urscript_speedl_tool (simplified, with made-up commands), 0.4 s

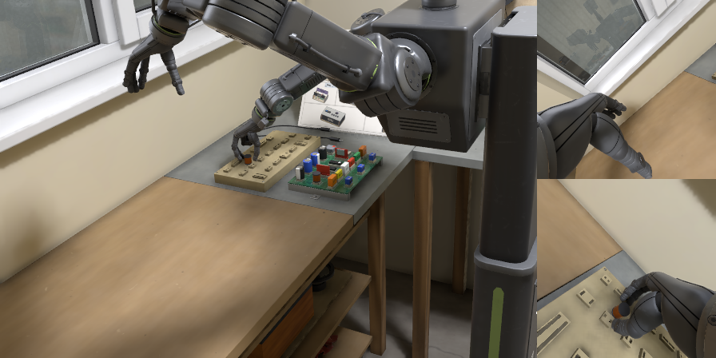R -121 741 1645, 0 100 0, -91 0 42, 30, tips 13 18 104, 20 60 105, 5 61 105, -8 34 55, -17 33 50. L -240 380 1190, 0 100 0, 86 0 -51, 81, tips 13 10 103, 18 -89 104, 3 -90 105, -11 -90 102, -24 -88 86. Base. Camera 796, -4 44 90, 100 9 0

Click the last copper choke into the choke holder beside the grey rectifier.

right: speedl(in_tool([0.000, 0.000, 0.000, 0.00, 0.00, 0.00]), a=5)
right: rq_move(193)
right: set_thumb([0.000, 0.011, 0.000])
right: set_index([0.002, -0.013, 0.000])
right: set_middle([0.000, -0.013, 0.000])
right: set_ring([0.000, 0.000, 0.000])
right: set_little([0.000, 0.000, 0.000])
left: speedl(in_tool([0.000, 0.000, 0.000, 0.00, 0.00, 0.00]), a=5)
left: rq_move(0)
left: set_thumb([0.000, 0.000, 0.000])
left: set_index([0.000, 0.000, 0.000])
left: set_middle([0.000, 0.000, 0.000])
left: set_ring([0.000, 0.000, 0.000])
left: set_little([0.000, 0.000, 0.000])
set_base([0.000, 0.000, 0.000])
